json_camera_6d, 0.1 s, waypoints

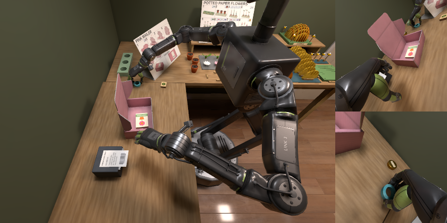R -217 -197 1097, -5 64 77, -95 22 -24, 39, tips 15 16 124, 21 70 125, 4 70 125, -12 64 122, -28 66 109. L -70 138 672, -15 54 83, 77 58 -24, 77, tips 15 -1 124, 21 -93 125, 4 -93 125, -13 -93 122, -27 -94 107. Base. Camera 1533, 2 -63 -77
{"right": {"position": [-0.217, -0.197, 1.097], "rotation": [0.319, 0.739, -0.594, -0.947, 0.218, -0.237], "gripper": 0.039, "thumb": [0.015, 0.016, 0.124], "index": [0.021, 0.070, 0.125], "middle": [0.004, 0.070, 0.125], "ring": [-0.012, 0.064, 0.122], "little": [-0.028, 0.066, 0.109]}, "left": {"position": [-0.070, 0.138, 0.672], "rotation": [0.615, -0.602, 0.510, 0.774, 0.584, -0.244], "gripper": 0.077, "thumb": [0.015, -0.001, 0.124], "index": [0.021, -0.093, 0.125], "middle": [0.004, -0.093, 0.125], "ring": [-0.013, -0.093, 0.122], "little": [-0.027, -0.094, 0.107]}, "base": [0.000, 0.000, 0.000]}

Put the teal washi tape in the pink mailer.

{"right": {"position": [-0.216, -0.227, 1.062], "rotation": [0.318, 0.739, -0.594, -0.947, 0.216, -0.237], "gripper": 0.025, "thumb": [0.015, 0.024, 0.123], "index": [0.021, 0.063, 0.124], "middle": [0.004, 0.067, 0.124], "ring": [-0.012, 0.063, 0.122], "little": [-0.028, 0.064, 0.109]}, "left": {"position": [-0.070, 0.138, 0.672], "rotation": [0.611, -0.605, 0.510, 0.777, 0.580, -0.244], "gripper": 0.078, "thumb": [0.015, -0.001, 0.124], "index": [0.021, -0.093, 0.125], "middle": [0.004, -0.093, 0.125], "ring": [-0.013, -0.094, 0.122], "little": [-0.027, -0.094, 0.107]}, "base": [0.000, 0.000, 0.000]}
